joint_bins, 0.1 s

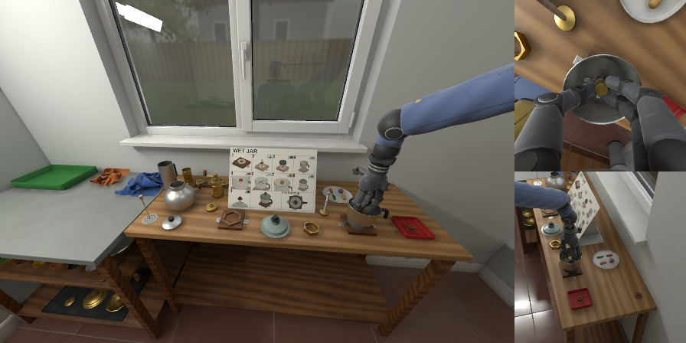R joints -21 133 3 118 -51 24 -148, 599 -542 96, -1 0 -100, 25 -97 0, 14, tips 0 -20 176, 15 17 178, -15 17 177. Torso joints 525. Base. Camera 143 -23 577, 86 -15 -49, -17 -98 0

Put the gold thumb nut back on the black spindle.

127 126 130 128 126 127 145 0 128 127 129 128 128 128 128 129 129 128 128 128 128
